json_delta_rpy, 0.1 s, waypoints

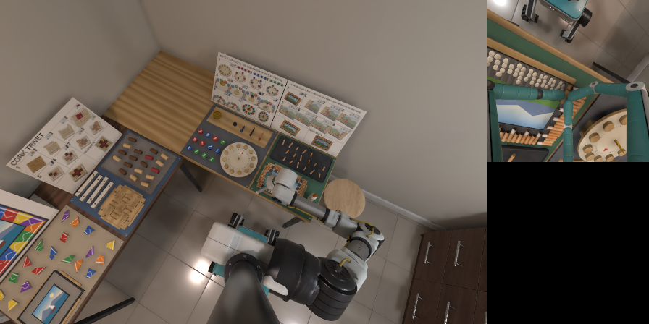R 351 37 6, 2 27 -96, 8 96 27, 3, tips 0 -11 166, 5 3 167, -6 4 167. Camera 27 15 1178, 33 15 -93, 39 -92 0

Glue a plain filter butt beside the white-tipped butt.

{"arm": {"position": {"x": -3.8, "y": 0.3, "z": -14.3}, "rotation": {"roll": -0.2, "pitch": 0.0, "yaw": 0.2}, "grip": 0.00, "thumb": {"thumb_x": 0.0, "thumb_y": 2.8, "thumb_z": -1.0}, "index": {"index_x": -3.4, "index_y": -2.4, "index_z": -2.6}, "middle": {"middle_x": 3.5, "middle_y": -2.5, "middle_z": -2.5}}}
